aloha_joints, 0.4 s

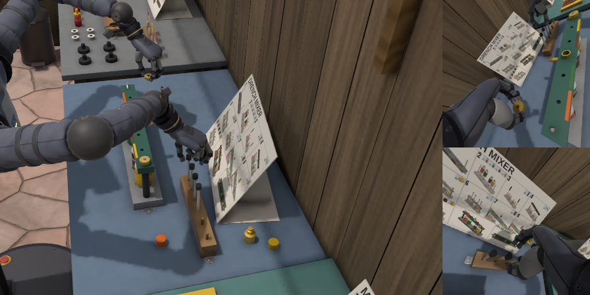R joints 120 34 -125 103 -109 66 -87, 598 -182 179, 0 0 -100, 94 -34 0, 41, tips 15 19 124, 24 75 125, 6 75 125, -10 40 66, -21 39 60. L joints 123 58 -122 104 109 -46 -6, 548 229 217, 1 0 -100, -71 70 -1, 21, tips 15 -28 124, 25 -63 126, 7 -64 125, -10 -42 56, -22 -42 51. Torso joints 667. Base. Camera 315 -1221 1129, 26 72 -64, 96 -29 5
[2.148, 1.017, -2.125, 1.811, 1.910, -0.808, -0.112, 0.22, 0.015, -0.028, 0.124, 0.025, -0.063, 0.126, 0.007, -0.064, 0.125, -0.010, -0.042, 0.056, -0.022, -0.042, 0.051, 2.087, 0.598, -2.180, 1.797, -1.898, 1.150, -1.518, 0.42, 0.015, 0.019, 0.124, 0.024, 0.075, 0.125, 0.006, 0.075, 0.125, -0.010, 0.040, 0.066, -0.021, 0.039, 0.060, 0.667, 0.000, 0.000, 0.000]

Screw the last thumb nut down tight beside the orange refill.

[2.211, 1.205, -2.094, 2.004, 1.891, -0.918, -0.151, 0.07, 0.017, -0.044, 0.120, 0.023, -0.055, 0.123, 0.006, -0.055, 0.121, -0.010, -0.042, 0.056, -0.021, -0.042, 0.051, 2.086, 0.596, -2.180, 1.795, -1.899, 1.150, -1.517, 0.42, 0.015, 0.019, 0.124, 0.024, 0.075, 0.126, 0.007, 0.076, 0.125, -0.010, 0.040, 0.066, -0.021, 0.039, 0.060, 0.667, 0.000, 0.000, -0.001]
